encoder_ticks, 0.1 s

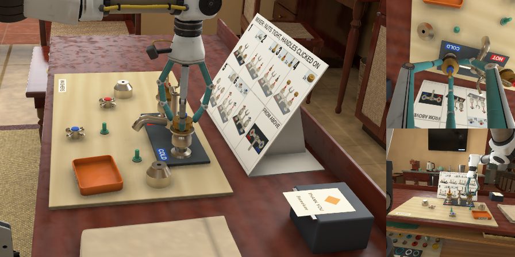R joints 58 40 -50 52 -120 88 115, 648 -378 107, 0 0 -100, 37 93 0, 49, tips 0 -31 200, 27 16 200, -26 16 200. Torso joints 435. Base. Camera 297 -1375 626, 31 83 -45, 94 -33 6
2708,2508,1479,2640,687,3050,3358,49,0,-31,200,27,16,200,-26,16,200,435,0,0,2048

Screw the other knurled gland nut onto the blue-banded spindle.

2720,2517,1445,2642,712,3040,2995,52,0,-33,200,28,17,200,-28,17,200,435,0,0,2048
